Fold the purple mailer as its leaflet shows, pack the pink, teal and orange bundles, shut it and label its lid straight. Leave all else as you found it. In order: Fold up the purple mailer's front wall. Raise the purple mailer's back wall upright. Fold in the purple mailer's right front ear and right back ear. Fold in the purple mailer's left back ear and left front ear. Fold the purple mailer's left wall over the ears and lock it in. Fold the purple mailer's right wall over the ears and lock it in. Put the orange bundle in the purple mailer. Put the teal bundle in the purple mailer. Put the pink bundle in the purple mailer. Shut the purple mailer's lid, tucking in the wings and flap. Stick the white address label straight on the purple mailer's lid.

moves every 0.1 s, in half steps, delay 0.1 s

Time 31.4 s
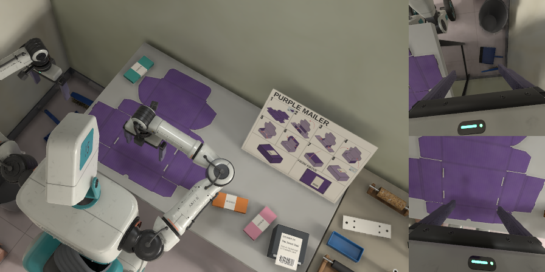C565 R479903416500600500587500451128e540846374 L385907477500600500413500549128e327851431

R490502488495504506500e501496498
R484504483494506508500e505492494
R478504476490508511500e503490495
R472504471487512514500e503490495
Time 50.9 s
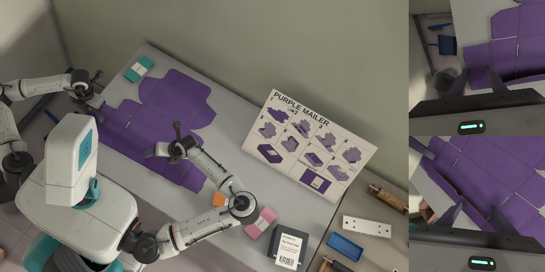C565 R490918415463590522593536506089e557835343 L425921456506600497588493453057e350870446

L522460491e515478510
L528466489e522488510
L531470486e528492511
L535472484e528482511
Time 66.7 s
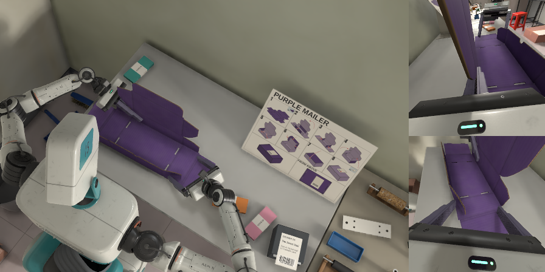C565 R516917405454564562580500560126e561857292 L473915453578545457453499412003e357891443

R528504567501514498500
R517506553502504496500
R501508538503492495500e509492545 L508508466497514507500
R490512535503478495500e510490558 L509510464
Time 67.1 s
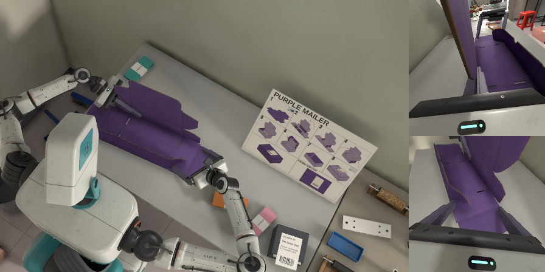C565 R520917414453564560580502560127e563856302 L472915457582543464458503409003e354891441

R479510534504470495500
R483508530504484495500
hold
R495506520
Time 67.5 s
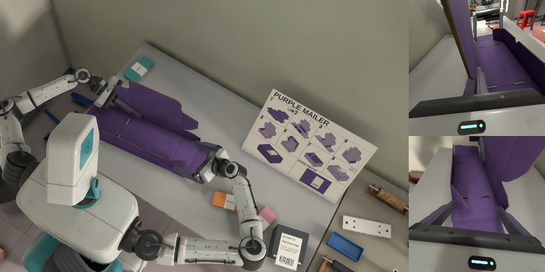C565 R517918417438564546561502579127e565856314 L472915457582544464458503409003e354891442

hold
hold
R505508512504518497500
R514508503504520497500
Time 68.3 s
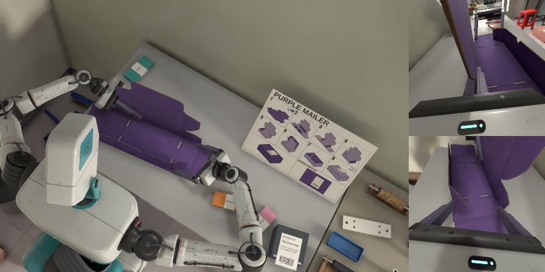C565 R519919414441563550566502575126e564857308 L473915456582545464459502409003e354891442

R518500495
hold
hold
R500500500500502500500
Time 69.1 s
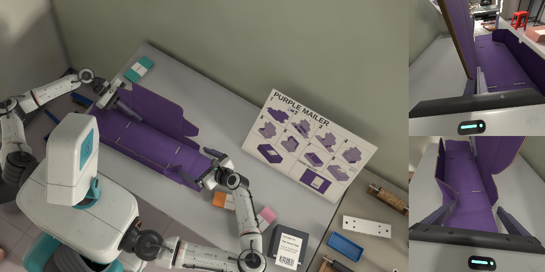C565 R523920413446564554571500571126e564857303 L473915453579545458453500412003e356891443

R483500512500486500500
R475500519500480500500
R472502520500480500500
R480502515500484500500
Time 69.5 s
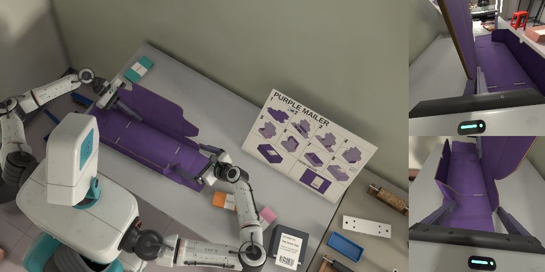C565 R519919415440564548562500578126e565857309 L473915453579545458453500412003e356891443

R489500508
hold
R500500500
hold
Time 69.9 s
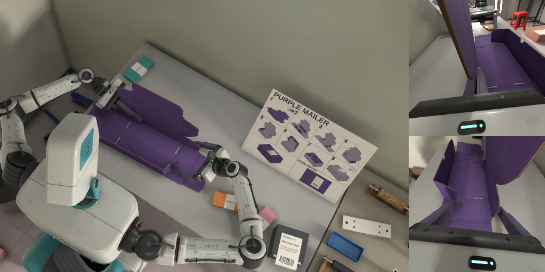C565 R517919417438564545558500581126e565857314 L473915453579545458453500412003e356891443

hold
R500500500
R499500497
hold
hold
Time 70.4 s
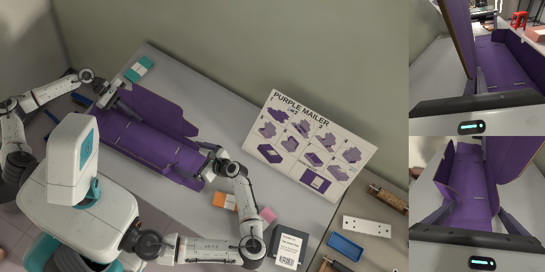C565 R517919417438564545558500581126e565857314 L473915453579545458453500412003e356891443

hold
R492500494500496500471
R484498488500490500500e500494500
R480498486500488500500e500490504
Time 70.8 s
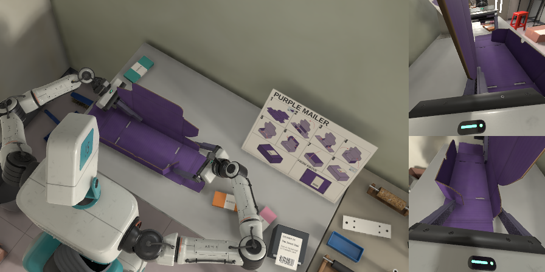C565 R516919415437564543556500583126e565857314 L473915453579545458453500412003e356891443

R479498488500488500500e501498503
R476496490500490500500e500502509
R470496494500490500500e500498513
R460498505500492500500e501498521
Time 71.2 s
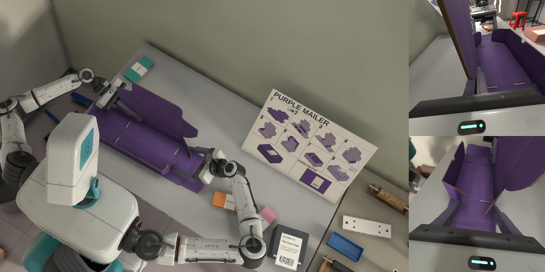C565 R512919413434564538550500587097e565856315 L473915453578545457452500412003e357891443

R455498516e500498527
R451500523e500498538
R447500527e499496544
R445498527501498503500e497496547
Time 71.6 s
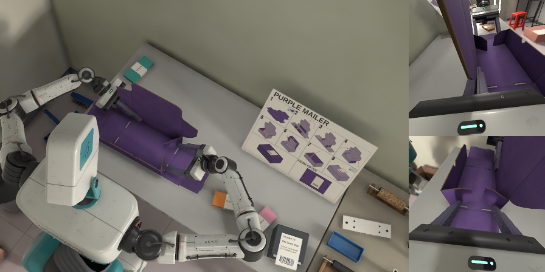C565 R503919416433565537548500588097e565856320 L473915453578545457452500412003e356891443

R452500526e497494538
R461502521
R467500517500500500500
R481498511
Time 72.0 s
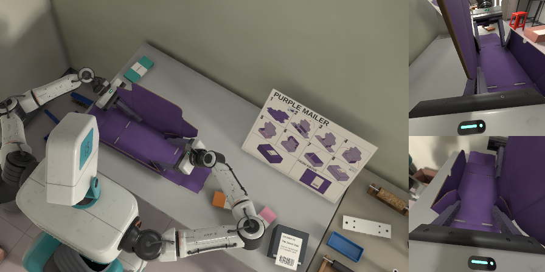C565 R493919421432564536547500588097e564854328 L473915453578545457452500412003e356891443

hold
hold
hold
hold
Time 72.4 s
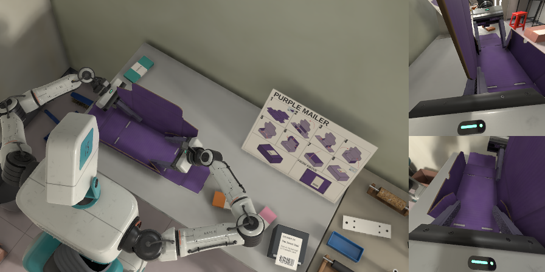C565 R491918422432564536547500588097e564854331 L473915453578545457452500412003e356891443

hold
R503502499
R508502497
R520500490
R534498481
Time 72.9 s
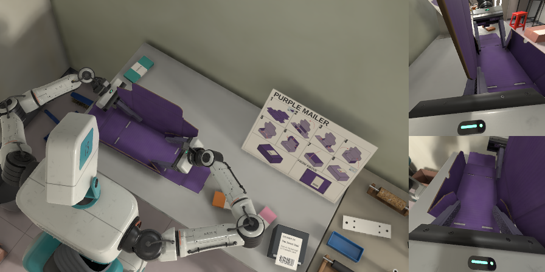C565 R493918421432564536547500588097e564854330 L473915453578545457452500412003e356891443

R548498474
R557496470499500497500
R558490468497500492500e500488458
R552478472494500484500
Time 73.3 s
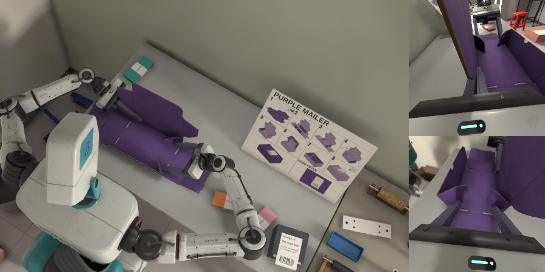C565 R504918415433565536547499588097e565856321 L473915453578545457452500412003e356891443

R538464476487502472500
R527454482483504458500
R520446485480504450500
R517446488480504450500e482418542
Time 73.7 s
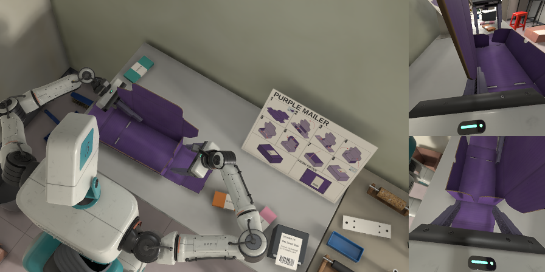C565 R512909410453583530548496587097e564847317 L473915453578545457452500412003e356891443

R510466494486502469500
R504488497
R503500499498500499500
hold
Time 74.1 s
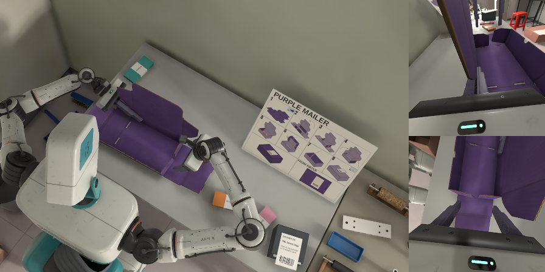C565 R514902409470592524549493587097e562836323 L473915453578545457452500412003e356891443

R497500501
R495500502499500497460
R479494512493500477460
R461488521488502456460
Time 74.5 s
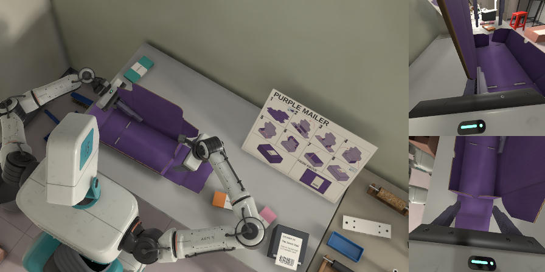C565 R513902409473594523549493587097e561835324 L473915453578545457452500412003e356891443

R455488525488502452500e433412610
R464498520490502457500e429428597
R480514513494502475460e454466562
R495528511499500493475e484498528
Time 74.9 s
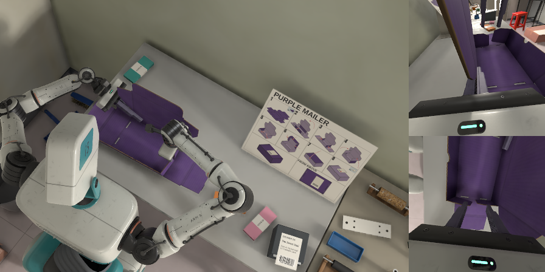C565 R504901414507599515546484587057e548818346 L473915453578545457452500412003e357891443

R505530512
R507530512
R506524514
R506522510
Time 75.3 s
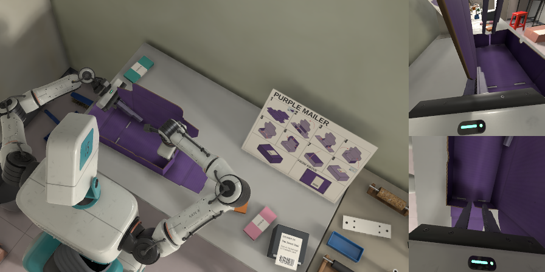C565 R505907417508599515546483587032e546819351 L473915453578545457452500412003e357891443

R505526507
R505534504
R505534504
hold
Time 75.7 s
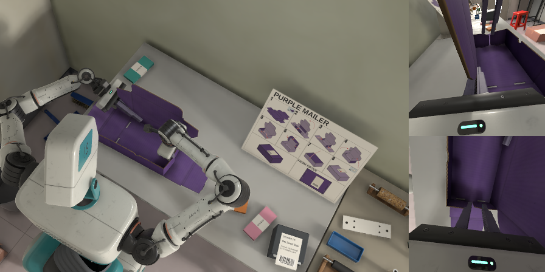C565 R505907417508598516546482587031e546820351 L473915453579545458453501412003e356891442

hold
L499506502499502502540
L499506502499502502540
L501506503496502503540
L501506503496502503540
L499506502499500502540
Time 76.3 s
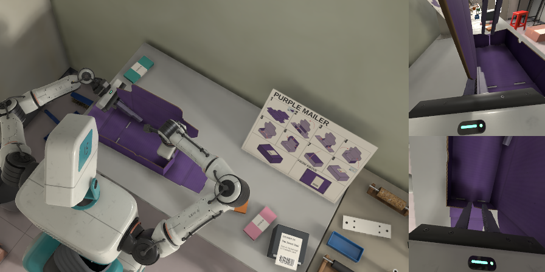C565 R505907417508598516546482587031e546820352 L473915453579545458453501412007e356891442

L501502503500500500540
L502500505499500502540
L502502505499500502540
L503504504500500500540
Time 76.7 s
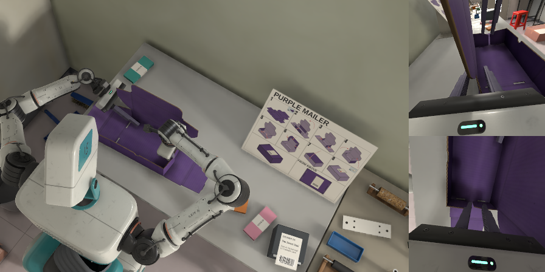C565 R505907417508598515546482587030e546820352 L473915453578546458453500412049e356891442

L503504504498500499540
L503502504497500501540
L503502504499500502540
L503502504500500500540
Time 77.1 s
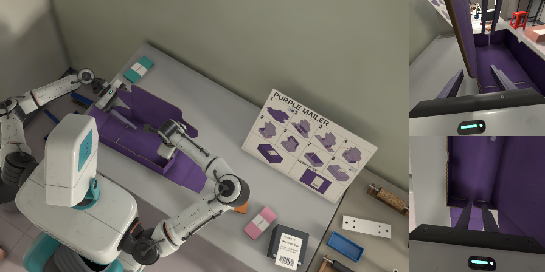C565 R505907417508598515546482587030e546820352 L473915453578546458453500412087e356891442

L501504503500500500529
L501504503
hold
L484504510503500508500
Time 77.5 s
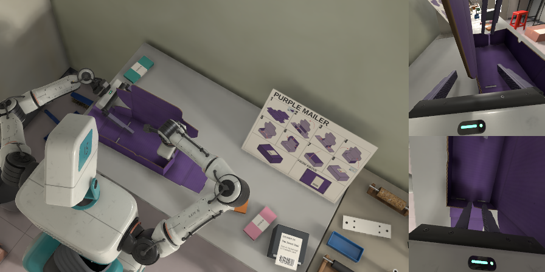C565 R505907417508598515546482587030e546820352 L473915452578546458453500412124e356891442

L453502524509500518500
L432502529511502523500
L426504524512506521500
L430508511510514516500
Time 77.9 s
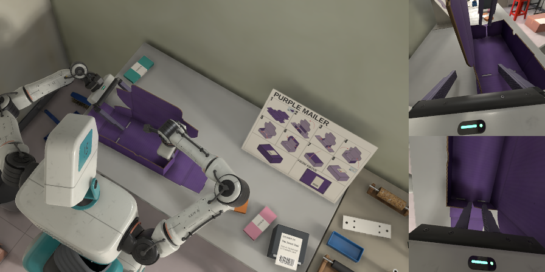C565 R505907417508598515546482587030e546820352 L461915457571558461452500412126e352886443

L435510493505524512500
L439512479502530505500
L443512470499532502500
L448512461499528502500
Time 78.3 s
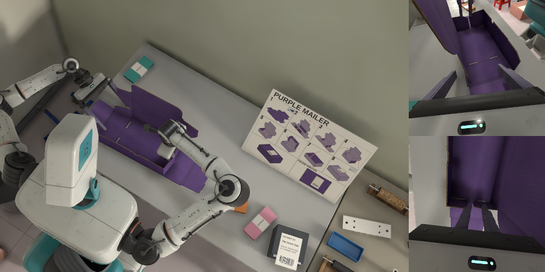C565 R505907417508598515546482587030e546820352 L446917453559564452436501423126e347882442

L455510456499520502500
L467508457499504502500
L487506467499486502500
L506504474497468501500
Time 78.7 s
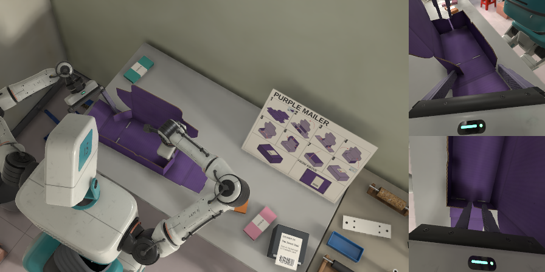C565 R505907417508598515546482587030e546820352 L438918444555565447430501428127e341881439

L520502481498454499500
L520502490498460499500
L511500496498482499500
hold
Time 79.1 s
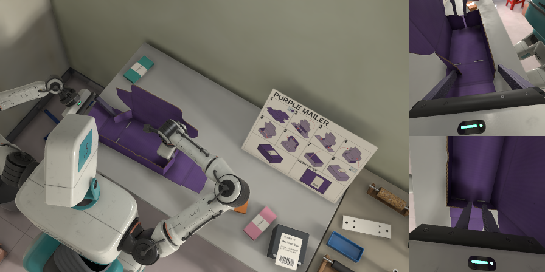C565 R505907417508598515546482587030e546820352 L440918440568565464453500412127e329875431

L503502504
hold
hold
L512504508499500502471
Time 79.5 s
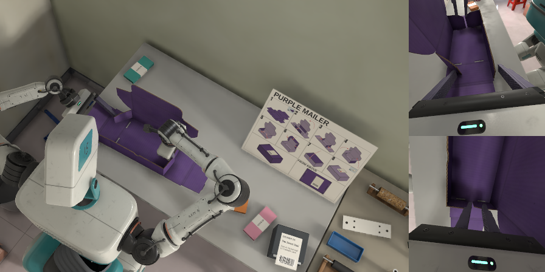C565 R505907417508598515546482587030e546820352 L440918440568564464453500412126e328875430

L522504515
L524504519
L523504516
L525504512
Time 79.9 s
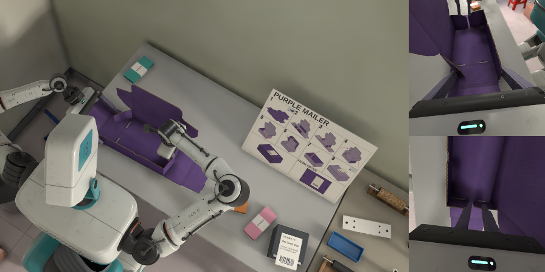C565 R505907417508598515546482587031e546820352 L444918442567565464453500412127e332877433

L530502508
L539502501
L546502491e525508517
L550500484
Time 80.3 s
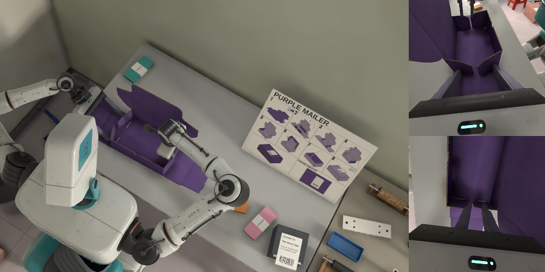C565 R505907417508598515546482587030e546820352 L451919443567565464453500412098e337880436

L554500475
L560500469
L555500473
R504534502496500503500 L546502478
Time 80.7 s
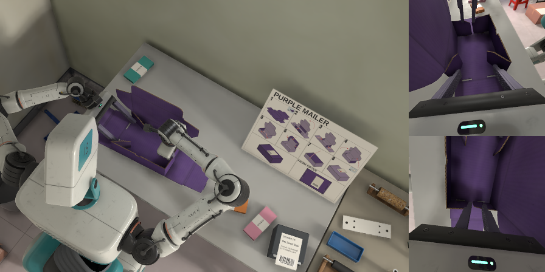C565 R505907417509598516546482587030e546820352 L461918438567565464453500412097e344883440

L537502483
L522502491
L509504500
hold
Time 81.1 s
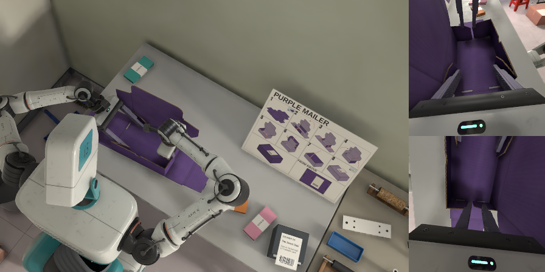C565 R505907417509598515546482587030e546820352 L467918434567565464453500412097e349885442

hold
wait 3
L497504505
L488502512
L476502517
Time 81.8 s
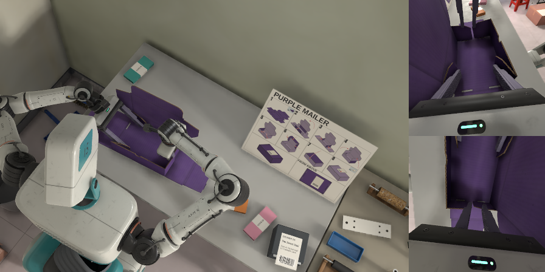C565 R505907417509598516546482587030e546820352 L466918435567565464453500412097e349885442

L460500527
L447500532
L439498535502500505500
L437496538506500510500
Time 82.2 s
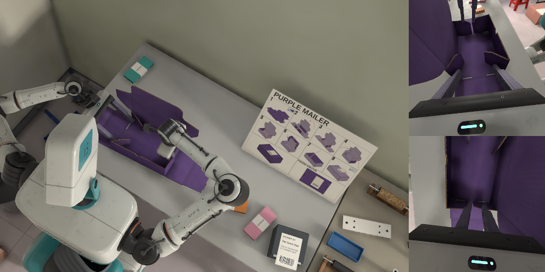C565 R505907417509598515546482587030e546820352 L456918440567565464453500412097e342882439

L434492539510500520500
L432486538516500532500
L431482537521500544500
L428480538525500550500
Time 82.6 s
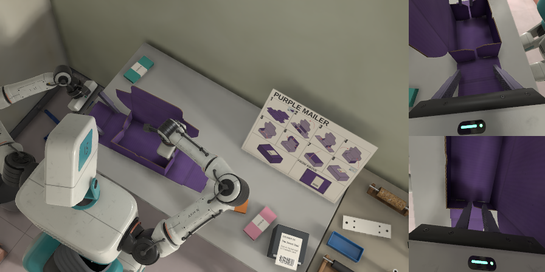C565 R505907417509598516546482587030e546820352 L440915448554580472453501412097e337875437

L427486540528500552500
L426496542527500553500
L428506543527500553500
L433512541525500550500
